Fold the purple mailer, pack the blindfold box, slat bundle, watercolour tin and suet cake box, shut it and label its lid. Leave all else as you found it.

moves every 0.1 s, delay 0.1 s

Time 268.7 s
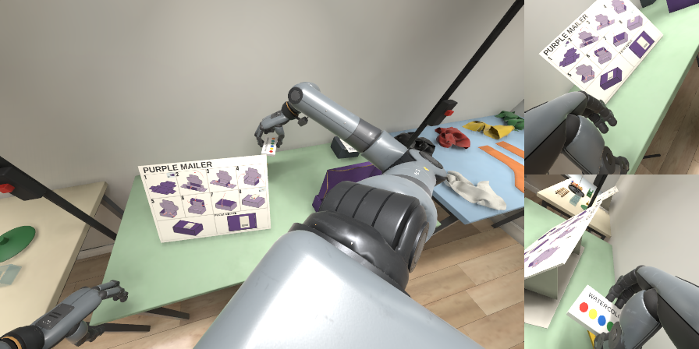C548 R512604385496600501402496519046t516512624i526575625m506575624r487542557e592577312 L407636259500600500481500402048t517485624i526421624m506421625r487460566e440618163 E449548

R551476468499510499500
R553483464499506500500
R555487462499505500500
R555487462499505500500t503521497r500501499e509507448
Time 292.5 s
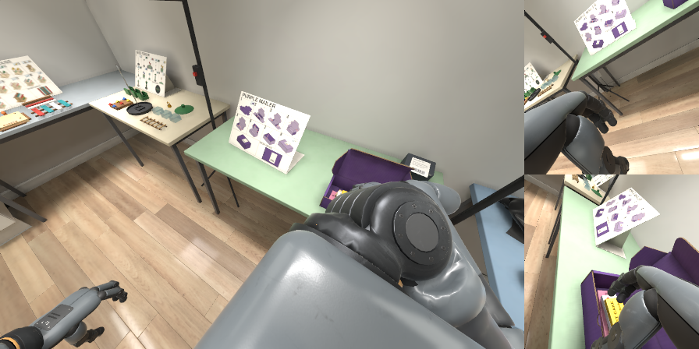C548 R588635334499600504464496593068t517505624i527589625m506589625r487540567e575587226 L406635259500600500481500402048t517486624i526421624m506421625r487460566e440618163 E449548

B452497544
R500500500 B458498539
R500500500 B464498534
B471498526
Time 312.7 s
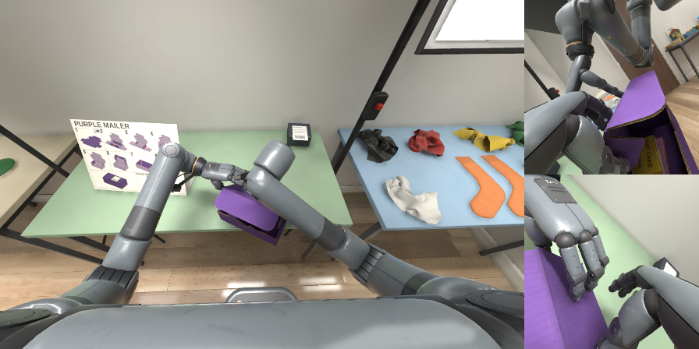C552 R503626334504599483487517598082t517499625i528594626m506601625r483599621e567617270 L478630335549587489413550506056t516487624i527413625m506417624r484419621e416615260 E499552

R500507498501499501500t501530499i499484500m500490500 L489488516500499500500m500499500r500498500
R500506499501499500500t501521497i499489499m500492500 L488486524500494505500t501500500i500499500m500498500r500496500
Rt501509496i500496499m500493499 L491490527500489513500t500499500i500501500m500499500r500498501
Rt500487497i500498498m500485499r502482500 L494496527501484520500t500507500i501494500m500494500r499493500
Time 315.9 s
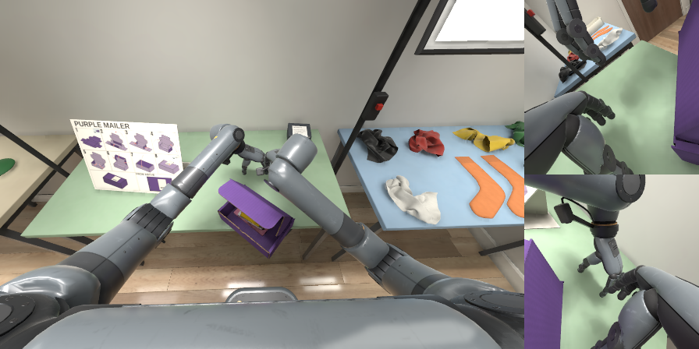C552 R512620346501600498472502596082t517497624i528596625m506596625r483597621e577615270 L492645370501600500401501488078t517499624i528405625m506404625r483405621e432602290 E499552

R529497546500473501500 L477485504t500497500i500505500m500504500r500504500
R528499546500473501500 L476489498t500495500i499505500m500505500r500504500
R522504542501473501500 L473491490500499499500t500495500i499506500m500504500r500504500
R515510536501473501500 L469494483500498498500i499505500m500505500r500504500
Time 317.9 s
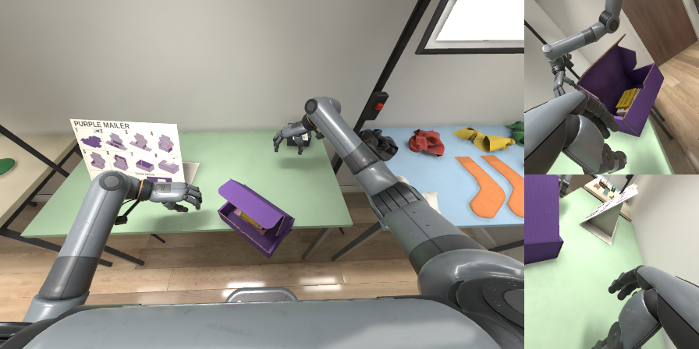C552 R528630385500600500404500527082t517497624i528596625m506596625r483597621e578591297 L438636319529595508407530479028t517477624i525432625m506433625r486432621e402611226 E499552

L502505457501498489500t500495500
L511507457502497490500t500495500i500503500m500503500
L522508455503496490500t500495499i500502500e534495450
L530510453503496490500t501490497i500506498m500504499r500501500e541490449
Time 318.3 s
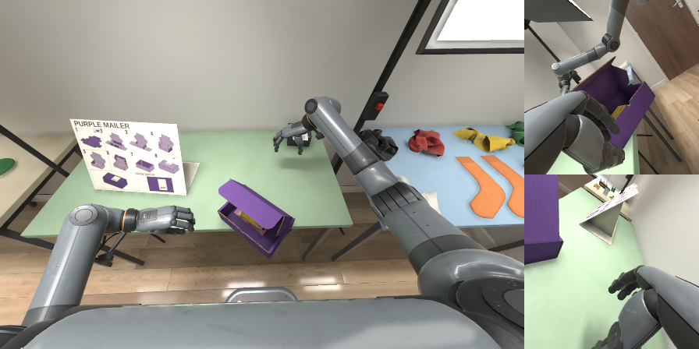C552 R528630384500600500404500527082t517497624i528596625m506596625r483597621e578591297 L440638300543589512414545476018t517472624i525437625m506437625r486437621e410609205 E499552

L535510452502496490500t500498500i500501500m500501500
L536510455502496490500t500498500i500501500m500501500
R500501500 L538512464502495492500t500494498i500503499m500501499
L542514476502495494500t500501500i500500501m500500499
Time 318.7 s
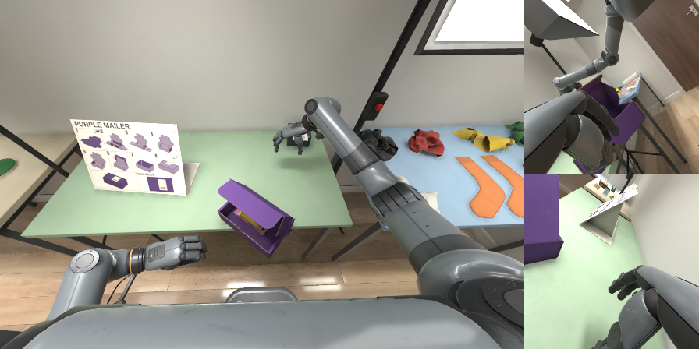C552 R528630385500600500404500527082t517497624i528596625m506596625r483597621e578591297 L454643281554582519423558473010t517466623i525440624m506440624r486438621e427603184 E499552

L549515487502495495500t500502501i500498501m500499500e518486483
L553516494501495496500i500497501e511490489
L549516497501495497500m500499501e504494494
L543513500501496497500e501498498
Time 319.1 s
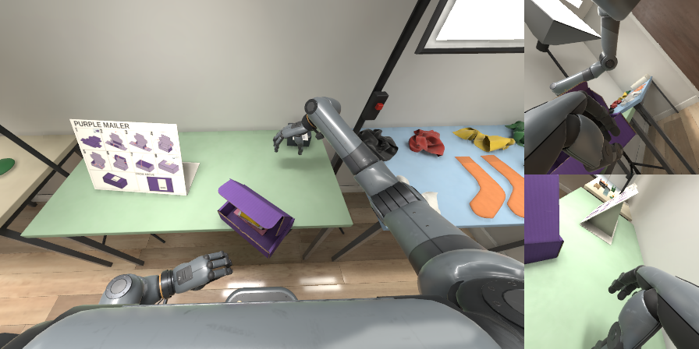C552 R528630384500600500404500527082t517497624i528596625m506596625r483597621e578591297 L475649274559576526430564469011t517467623i525439625m506439624r486438621e438596175 E499552

L532509504501496498500e504502501
L522507510501495500500e507505503
L517505514500495500500e500507506
L514503514500496500500e493507507
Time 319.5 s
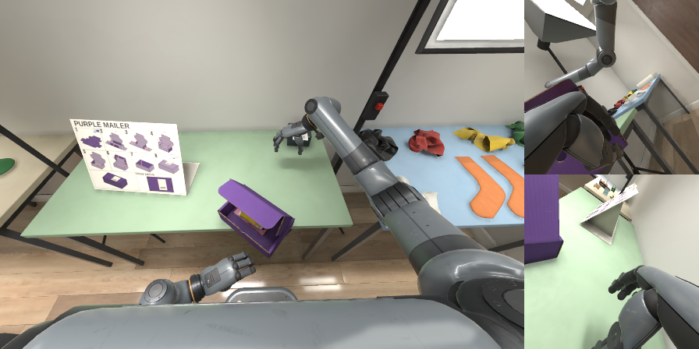C552 R528630385500600500404500527082t517497624i528596625m506596625r483597621e578591297 L489654276559574532434567465012t517467624i525439625m506439625r486438621e440597175 E499552

L507502508e494504504
L502500502500499500500e498501501
hold
hold
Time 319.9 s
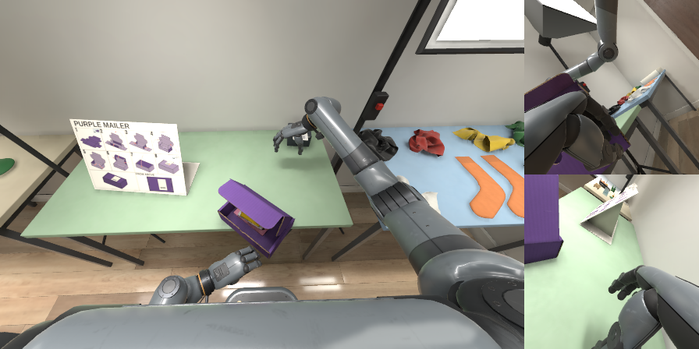C552 R528630384500600500404500527082t517497624i528596625m506596625r483597621e578591297 L493654280558574534436567462012t517467624i525439625m506439625r486438621e438599177 E499552

L503500505500499500500
L507501511500497500500
L509500513500497500500
L509500513500497500500e499507507
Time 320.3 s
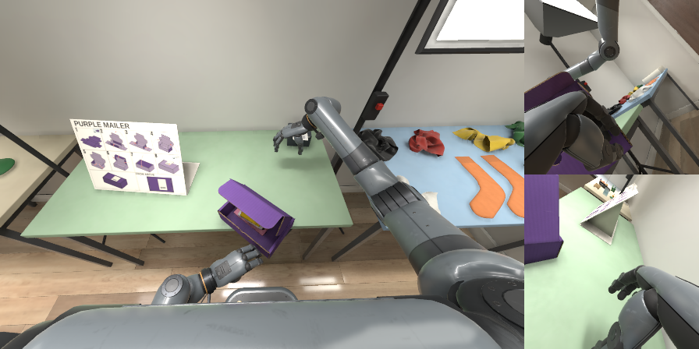C552 R528630385500600500404500527082t517497624i528596625m506596625r483597621e578591297 L495655283557574535437567461012t517467624i525439625m506439625r486438621e440601179 E499552

L509500513500496500500e492506508
L509500512500496500500e496506507
L509500512500497500500e502507506
L509499513500497500500e499508508
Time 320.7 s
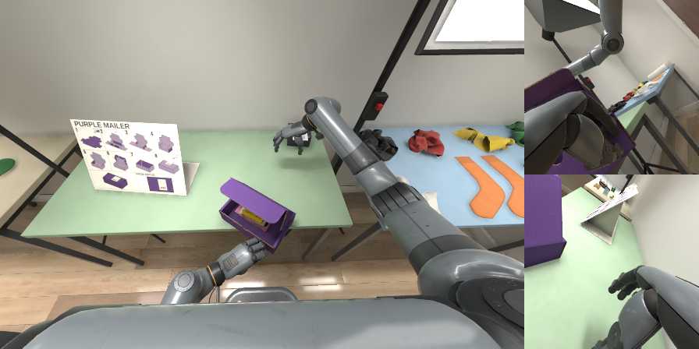C552 R528630385500600500404500527082t517497624i528596625m506596625r483597621e578591297 L498655288555574538439567458012t517467624i525439625m506439625r486439621e438603181 E499552

L509499513500497501500e494507509
L508500513500497501500
L507500513500497500500
L507500514501497500500r500500499e502508508
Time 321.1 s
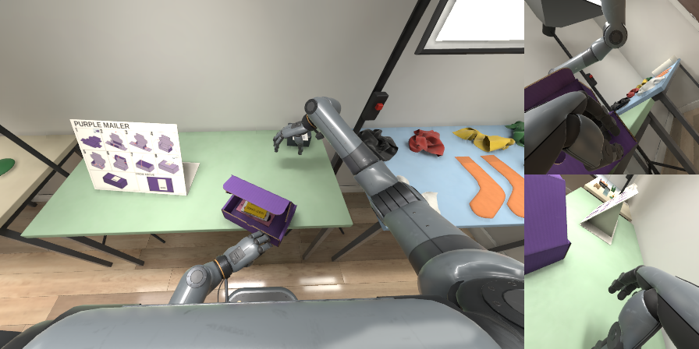C552 R528630385500600500404500527082t517497624i528596625m506596625r483597621e578591297 L502655293553575540441566455012t517467624i525439625m506439625r486439621e437606185 E499552

L508500514500496500500e497508510
L507500514500496500500e500507509
L507500513500497500500e502507509
L507500514500497500500r500498501e500508511
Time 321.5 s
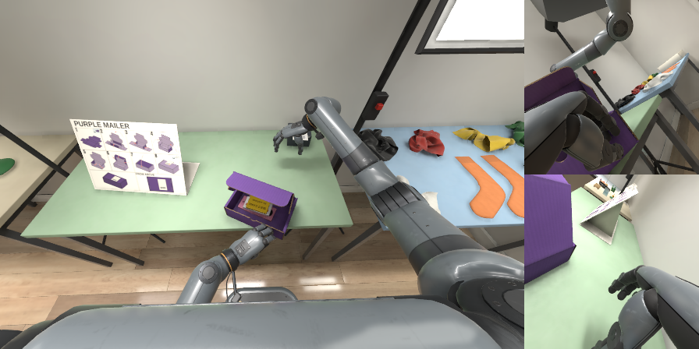C552 R528630385500600500404500527082t517497624i528596625m506596625r483597621e578591297 L506655300551574543444567452012t517467624i525439625m506439625r486440620e438610190 E499552

L507500514500497500500e499507511
L507500514500497500500e501507510
L507499514500497500500e503507510
L506500512500497501500e504506509
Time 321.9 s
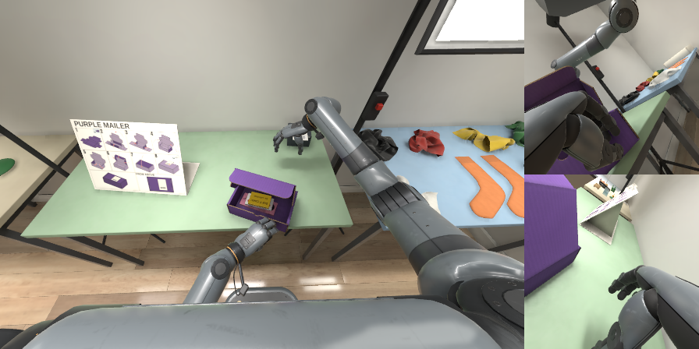C552 R528630385500600500404500527082t517497624i528596625m506596625r483597621e578591297 L509655307549574545446567449012t517467624i525439625m506439625r486439621e439614195 E499552

L504500507
L502500503501499500500
hold
hold
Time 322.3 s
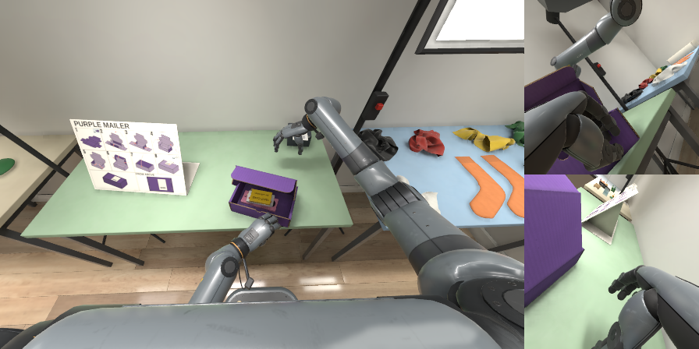C552 R528630385500600500404500527082t517497624i528596625m506596625r483597621e578591297 L510655309548574547447567448012t517467624i525439625m506439625r486438621e439615196 E499552

L503500505
L506500510500499500500r500501500e507505508
L507499512e507506510
L507499512e506505510
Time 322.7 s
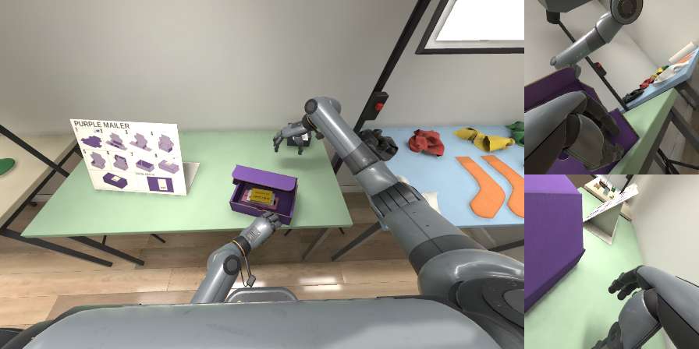C552 R528630385500600500404500527082t517497624i528596625m506596625r483597621e578591297 L511655312547574547447567448012t517467624i525439625m506439625r486439621e440616198 E499552

L507500512500499500500r500499501e507505511
L507500512e507505511
L507500512e507506511
L507500512500499500500r500499500e507505511
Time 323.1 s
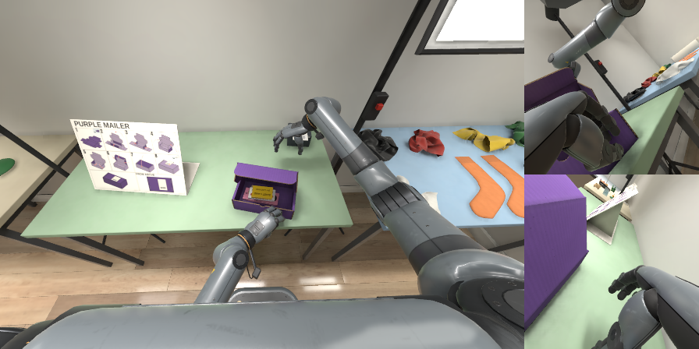C552 R528630385500600500404500527082t517497624i528596625m506596625r483597621e578591297 L514655317547574548448567447012t517467624i525439625m506439625r486439621e443618203 E499552

L507500512e506504511
L507499512e506504511
L507500512500499500500e506504511
L506500511r500498500e506504510
